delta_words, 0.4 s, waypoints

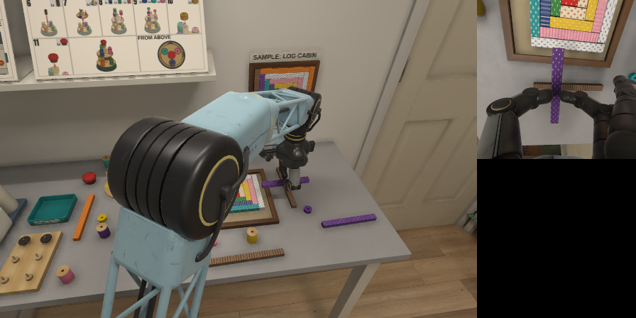R 155 604 638, -1 100 7, -17 -7 98, 10, tips 0 -18 158, 30 109 169, 0 15 161, -30 114 166. Camera 679, 0 63 78, 100 -1 0

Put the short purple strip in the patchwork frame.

R left 100 down 7 near 62 tipnear 1 cw 2 tipleft 1 close 10t500502499i500504497m500497498r500505496
